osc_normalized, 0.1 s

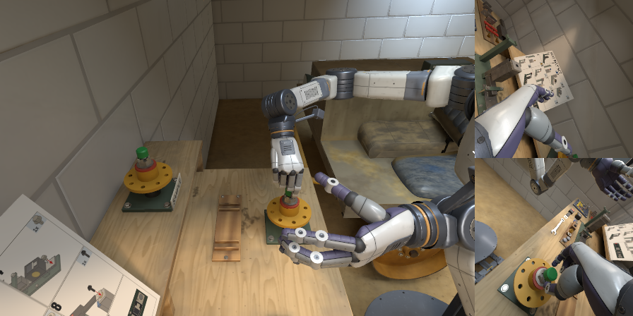R 537 -92 152, 0 0 -100, -14 99 0, 21, tips 15 22 125, 15 73 126, 7 43 74, -10 40 66, -22 39 59. L 567 208 370, 86 -49 15, -51 -84 15, 96, tips 15 12 123, 21 -106 124, 4 -106 125, -13 -107 122, -28 -104 102. Base. Camera 647 511 658, 4 -83 -56, -100 -2 -4

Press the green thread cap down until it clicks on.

[0.000, 0.000, 0.000, 0.000, 0.000, 0.000, 0.56, 0.000, 0.000, 0.000, 0.000, 0.000, 0.000, 0.000, 0.000, 0.000, 0.000, 0.000, 0.000, 0.000, 0.000, 0.000, 0.000, 0.000, 0.000, 0.000, 0.000, 0.000, -1.00, 0.000, 0.000, 0.000, 0.000, 0.000, 0.000, 0.000, 0.000, 0.000, 0.000, 0.000, 0.000, 0.000, 0.000, 0.000, 0.000, 0.000, 0.000]
